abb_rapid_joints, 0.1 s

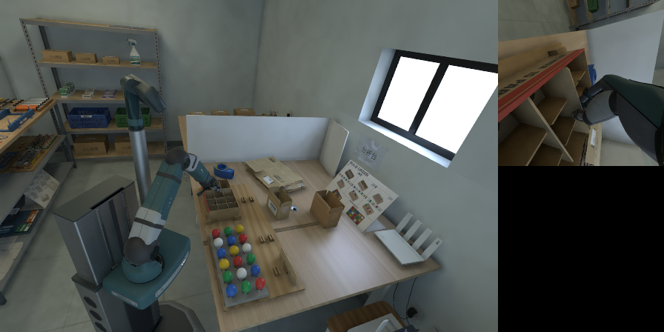R joints -94 41 100 -11 -48, 35 663 850, 43 39 -81, -65 76 3, 0, tips 15 40 125, 24 53 125, 7 53 125. Torso joints 559. Base. Camera 561 -433 1761, -26 82 -51, 93 36 10
MoveAbsJ [-93.5,40.7,99.8,-11.4,-48.5], vmax, fine, tool0;
g_MoveTo 0.0;
Set_thumb [15.4,39.6,124.5];
Set_index [24.0,52.7,125.4];
Set_middle [7.1,53.0,125.5];
Set_torso [559.3];
Set_base [0.0,0.0,0.0];

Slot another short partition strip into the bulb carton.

MoveAbsJ [-93.4,40.8,99.9,-11.5,-48.6], vmax, fine, tool0;
Set_thumb [17.6,51.7,120.6];
Set_index [22.3,46.3,123.0];
Set_middle [6.1,46.3,122.2];
